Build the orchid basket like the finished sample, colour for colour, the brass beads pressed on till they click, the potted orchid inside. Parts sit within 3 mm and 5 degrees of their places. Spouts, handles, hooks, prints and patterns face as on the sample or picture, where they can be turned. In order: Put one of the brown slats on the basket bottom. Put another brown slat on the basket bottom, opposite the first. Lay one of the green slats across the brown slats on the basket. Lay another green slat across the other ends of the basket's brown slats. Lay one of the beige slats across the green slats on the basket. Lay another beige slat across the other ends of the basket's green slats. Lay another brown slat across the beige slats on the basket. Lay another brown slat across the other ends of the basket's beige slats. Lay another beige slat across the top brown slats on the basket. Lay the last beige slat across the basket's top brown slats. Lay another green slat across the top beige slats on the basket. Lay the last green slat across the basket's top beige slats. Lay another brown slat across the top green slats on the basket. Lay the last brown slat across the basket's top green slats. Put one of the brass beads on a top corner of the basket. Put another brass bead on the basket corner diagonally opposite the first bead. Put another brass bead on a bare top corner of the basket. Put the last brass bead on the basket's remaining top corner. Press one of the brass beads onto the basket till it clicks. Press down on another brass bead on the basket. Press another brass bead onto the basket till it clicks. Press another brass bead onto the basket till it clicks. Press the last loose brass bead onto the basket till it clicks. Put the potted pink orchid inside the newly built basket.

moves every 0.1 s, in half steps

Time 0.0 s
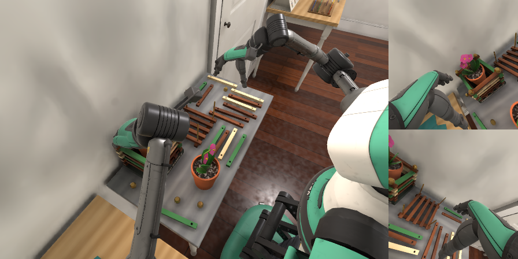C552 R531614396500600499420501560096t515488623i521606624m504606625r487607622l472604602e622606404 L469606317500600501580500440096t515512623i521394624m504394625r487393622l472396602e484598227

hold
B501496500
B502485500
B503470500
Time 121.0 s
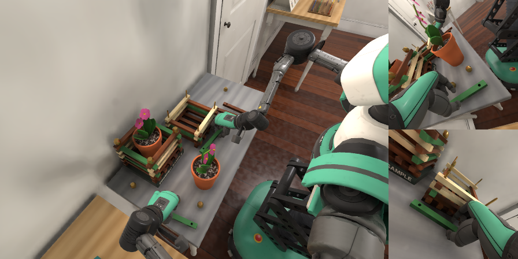C552 R524675381485598512422481560010t515529624i515565626m506543574r490540566l478539560e597600425 L481668296500600500461500408011t515471624i515435625m506457574r490460566l479461560e532603225

hold
Rt500504500i500496500
Rt500502499i500497499
Rt501509497i502491497m500500498r500500498l501501498
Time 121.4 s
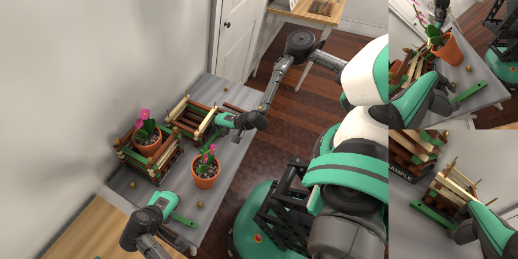C552 R524675381485598512422481560005t515531624i516560625m506543574r490540566l478539560e597601425 L481668296500600500461500408011t515471624i515435625m506457574r490460566l479461560e532603225

Rt502516495i503484494m500500497r500500497
Rt502517494i503484494m500500497l501501497
Rt501517495i502484494m500500497r500500497
Ri502484494m500500497r500500497l500500498
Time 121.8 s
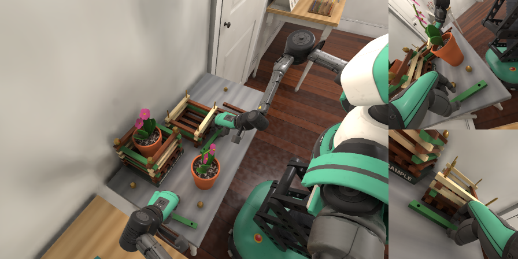C552 R524675381485598512422481560003t515533624i516559625m506543570r490540562l479540557e597601426 L481668296500600500461500408011t515471624i515435625m506457574r490460566l479461560e532603225

R502498499m500500497l500500498
R500486500t502517494m500500497r500500497l500500498
R500472500
R500452500500496500500m500500497r500501497l500501498
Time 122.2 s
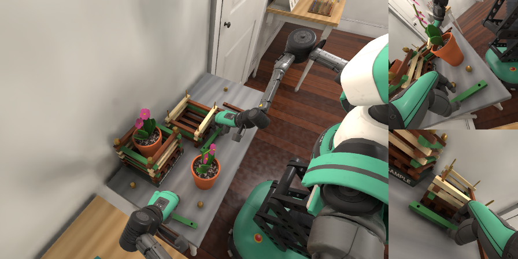C552 R524671380485598512422481560003t515533624i516559625m506544567r490540559l479540554e598599426 L481668296500600500461500408011t515471624i515435625m506457574r490460566l479461560e532603225

R501436502500490500500
R500428500500478500500m500500497r500501498l500501498e535456520
R503432501499468498500e545456524
R503436501499462498500e552462526
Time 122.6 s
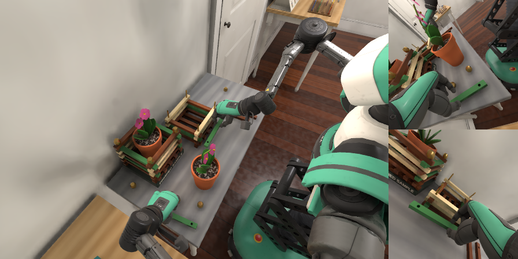C552 R524657381484598509413482545003t515533624i516559625m506544564r490541557l478541552e604592430 L481668296500600500461500408011t515471624i515435625m506457574r490460566l479461560e532603225

R501440502499462498500m500501499r500501499l500501499e551470524
R498442501497462499500e550472520
R500446500497462499500
R500442500499462498500r499501499
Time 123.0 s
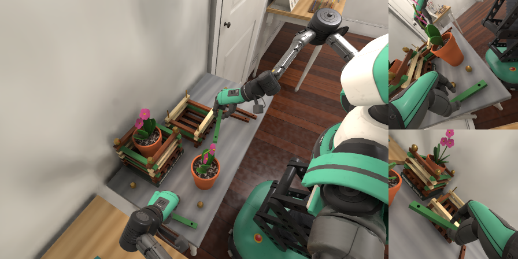C552 R524645381483599503403483520003t515533624i516559625m506545563r490542556l478542551e615586434 L481668296500600500461500408011t515471624i515435625m506457574r490460566l479461560e532603225

R501442502499462498500
R500444504499462498500
R497446508499460498500
R492446512499460498500
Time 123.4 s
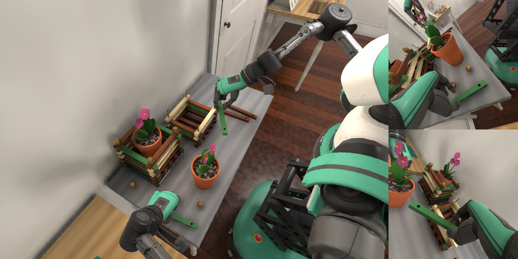C552 R524633381485599498402485492003t515533624i516559625m506545563r490542556l478542551e622583437 L481668296500600500461500408011t515471624i515435625m506457574r490460566l479461560e532603225

R486448517499462498500
R481458526500462500500
R475470533502462499500
R469486539501462497500
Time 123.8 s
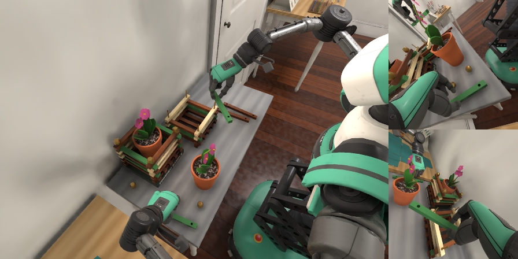C552 R519625387486599495407485465003t515533624i516559625m506545563r490542556l478542551e624584438 L481668296500600500461500408011t515471624i515435625m506457574r490460566l479461560e532603225

R466498543501460497500
R466510543501460497500
R468516542502462499500
R468520542502462499500e455532487
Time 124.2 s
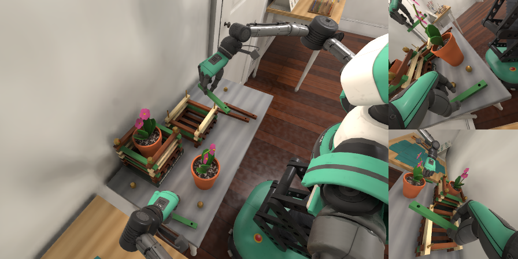C552 R513627394490599492418487444003t515533624i516559625m506545563r490542556l478542551e616592437 L481668296500600500461500408011t515471624i515435625m506457574r490460566l479461560e532603225

R468522542502462499500e450526480
R467522540502462499500
R467524540502462499500
R465526541502468499500
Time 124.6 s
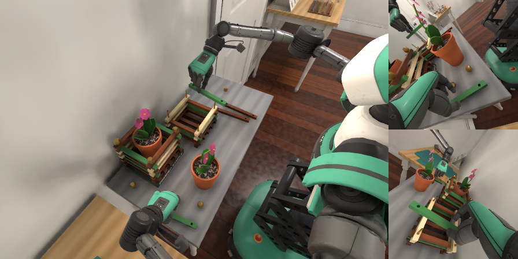C552 R506632403493599490437488423003t515533624i516559625m506545563r490542556l478542551e604598431 L481668296500600500461500408011t515471624i515435625m506457574r490460566l479461560e532602225

R466524543502474499500
R474520535503484501500
R482514525501492502500
R490508517
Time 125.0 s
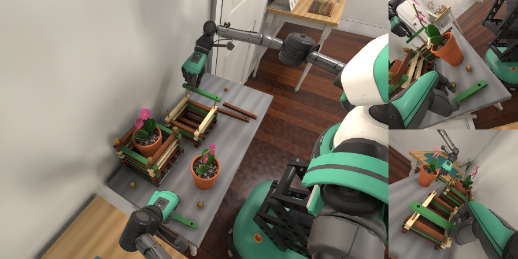C552 R500636409494599489448488415003t515533624i516559625m506545563r490542556l478542551e593600422 L480668296500600500461500408011t515471624i515435625m506457574r490460566l479461560e532602225

R495502509
R497500503
R499500503502500499500
hold
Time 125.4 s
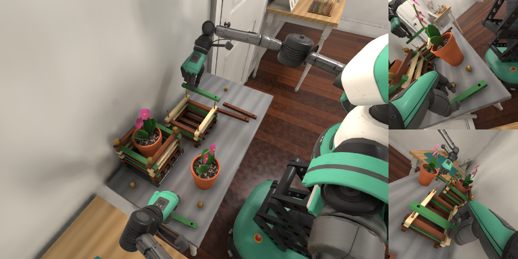C552 R499637411495599489448488415003t515533624i516559625m506545563r490542556l478542551e592600420 L481668296500600500461500408011t515471624i515435625m506457574r490460566l479461560e532602225

R502498499
Rt503517495r500501500
hold
R500500500
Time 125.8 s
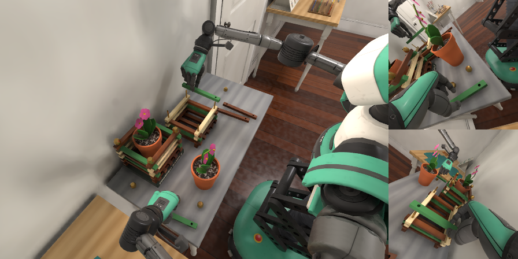C552 R499637410495599490448488415003t515533624i516559625m506545563r490543556l478542551e592600420 L481668296500600500461500408011t515471624i515435625m506457574r490460566l479461560e532602225

R498504501497500497500
R497508499493500494500
R499512498
R500516500
